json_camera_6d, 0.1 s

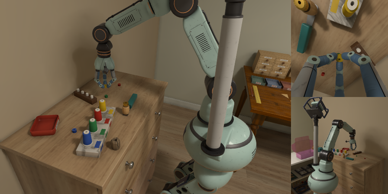R -198 -61 956, -7 85 53, -96 -20 20, 13, tips 0 -14 146, 13 7 146, -12 7 146. Base. Camera 563, 6 -85 -52
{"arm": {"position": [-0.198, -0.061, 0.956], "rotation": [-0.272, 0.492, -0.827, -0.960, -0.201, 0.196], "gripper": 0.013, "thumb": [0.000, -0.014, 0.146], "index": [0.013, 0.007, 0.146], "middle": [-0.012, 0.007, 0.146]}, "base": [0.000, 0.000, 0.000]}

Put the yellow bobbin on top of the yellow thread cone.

{"arm": {"position": [-0.194, -0.040, 0.910], "rotation": [-0.271, 0.487, -0.830, -0.960, -0.198, 0.198], "gripper": 0.000, "thumb": [0.000, -0.006, 0.142], "index": [0.000, 0.001, 0.138], "middle": [0.000, 0.001, 0.138]}, "base": [0.000, 0.000, 0.000]}
